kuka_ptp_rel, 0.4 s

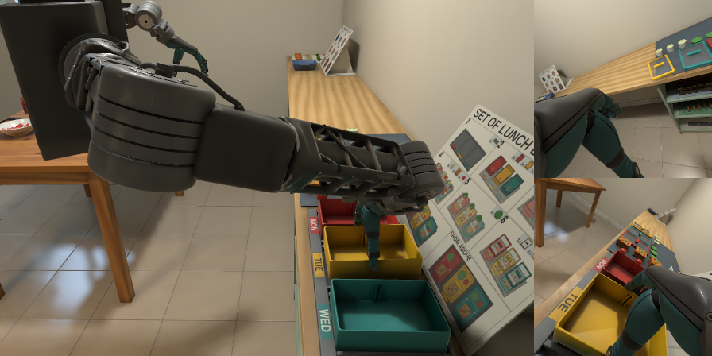R joints 57 98 -78 99 131 -55 -76, 398 -493 70, -2 3 -100, 53 85 2, 96, tips 14 -17 121, 21 108 123, 5 105 125, -13 105 122. L joints 63 112 -55 141 82 -58 39, 380 382 237, 0 0 -100, -100 0 0, 96, tips 15 12 123, 21 -106 124, 4 -106 125, -13 -107 122. Torso joints 320. Base. Camera -38 -912 495, 43 78 -44, 87 -49 -3

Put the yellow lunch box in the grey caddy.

R: PTP_REL {A1 -0.66, A2 -1.38, A3 -0.59, A4 -1.74, A5 0.88, A6 -0.52, A7 -0.43}
R: GRIP(93.9)
R: SET_thumb({thumb_x 1.0, thumb_y 1.0, thumb_z -0.4})
R: SET_index({index_x -0.2, index_y 0.9, index_z -1.0})
